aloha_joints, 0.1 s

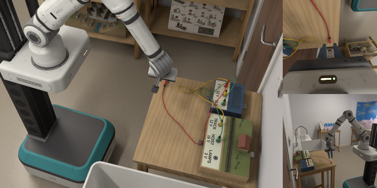R joints 3 38 108 39 43 54, 570 70 64, -2 43 -90, -100 -5 -1, 23. Torso joints 549. Base. Camera 792 -867 1175, -20 58 -79, 94 33 0
[0.051, 0.662, 1.887, 0.674, 0.754, 0.934, 0.21, 0.549, 0.000, 0.000, 0.000]

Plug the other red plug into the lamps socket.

[0.033, 0.690, 1.888, 0.693, 0.725, 0.920, 0.21, 0.549, 0.000, 0.000, 0.000]
